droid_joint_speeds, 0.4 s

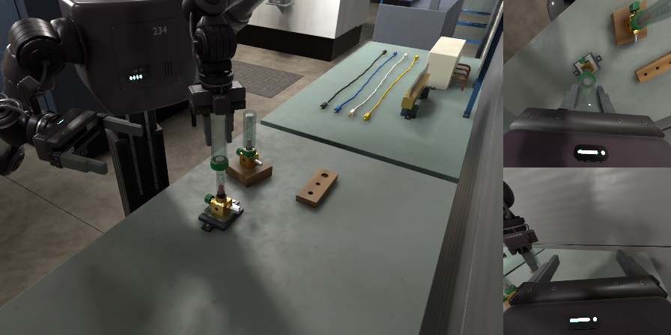R joints -16 28 36 144 -60 1 -115, 437 -182 300, 74 66 -9, 66 -75 -5, 110. L joints 132 21 -111 116 -68 33 169, 389 43 228, 0 0 -100, 25 97 0, 35. Torso joints 767. Base. Camera 1009 -307 628, -68 48 -56, 57 82 2

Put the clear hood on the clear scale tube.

[-0.01, -0.01, 0.00, 0.00, 0.00, 0.00, 0.00, 0.00, -0.27, -0.08, -0.20, 0.06, 0.22, -0.38, 0.09, 0.99, 0.001, 0.000, 0.000, 0.000]
